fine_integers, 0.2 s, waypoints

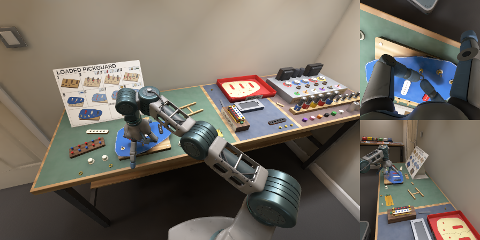R 477 311 40, 11 -3 -99, 22 97 0, 7, tips 0 -13 127, 118 0 143, 0 13 128, -121 0 141. Base. Head -3 44. Camera 22 159 619, 72 -3 -69, -5 -100 0
47714,31113,4036,3414,30146,-206,715,0,-1285,12735,11793,0,14297,0,1330,12757,-12115,0,14080,0,0,0,-463,7674

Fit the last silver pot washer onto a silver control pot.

47817,31117,3625,3400,30143,-194,0,0,-953,12465,11775,0,14376,0,727,12266,-12120,0,14103,0,0,0,-452,7676
